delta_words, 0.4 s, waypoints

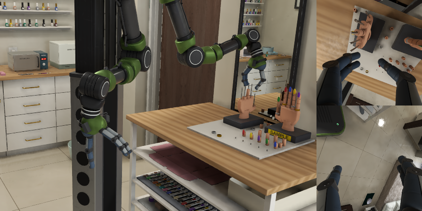R -140 496 1143, 46 87 -19, 80 -50 -33, 126, tips 0 -75 146, 12 74 147, -12 74 147. L 488 399 1899, -12 99 10, 76 15 -64, 41, tips 0 29 146, 12 -28 146, -12 -28 146. Base. Camera 637, 1 27 96, 100 -4 0

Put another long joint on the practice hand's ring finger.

R right 0 L right 24 down 120 near 119 tipnear 1 ccw 15 tipright 1 open 1t500500500i500500500m500500500 B500500500
